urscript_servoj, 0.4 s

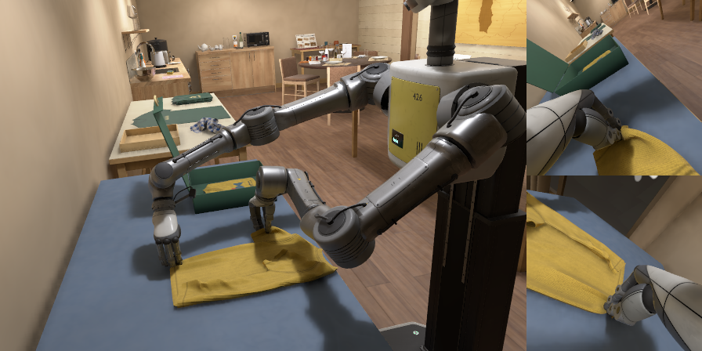R joints 74 23 -75 32 126 -63 -78, 774 -113 17, 0 3 -100, 6 100 3, 0, tips 19 50 133, 27 53 136, 7 54 135, -11 51 131. L joints 56 11 -74 98 47 -60 15, 485 -211 18, -1 3 -100, -18 98 3, 0, tips 18 -48 134, 27 -58 137, 5 -54 134, -11 -51 131. Torso joints 733. Base. Camera 714 928 649, -19 -91 -36, -97 22 -7
servoj([1.2873, 0.4011, -1.3176, 0.5638, 2.1980, -1.0920, -1.3636]) # right
rq_move(255) # right
set_thumb([0.019, 0.050, 0.133]) # right
set_index([0.027, 0.053, 0.136]) # right
set_middle([0.007, 0.054, 0.135]) # right
set_ring([-0.011, 0.051, 0.131]) # right
servoj([0.9690, 0.1844, -1.2900, 1.7085, 0.8140, -1.0497, 0.2591]) # left
rq_move(255) # left
set_thumb([0.018, -0.048, 0.134]) # left
set_index([0.027, -0.058, 0.137]) # left
set_middle([0.005, -0.054, 0.134]) # left
set_ring([-0.011, -0.051, 0.131]) # left
set_torso([0.733])
set_base([0.000, 0.000, 0.0000])

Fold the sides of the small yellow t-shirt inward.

servoj([1.2922, 0.4222, -1.3297, 0.6145, 2.2002, -1.0746, -1.3333]) # right
set_thumb([0.024, 0.089, 0.108]) # right
set_index([0.017, 0.027, 0.121]) # right
set_middle([0.005, 0.040, 0.128]) # right
servoj([0.9860, 0.2140, -1.2687, 1.7672, 0.8323, -1.0855, 0.2764]) # left
set_thumb([0.024, -0.090, 0.107]) # left
set_index([0.018, -0.029, 0.122]) # left
set_middle([0.006, -0.042, 0.128]) # left
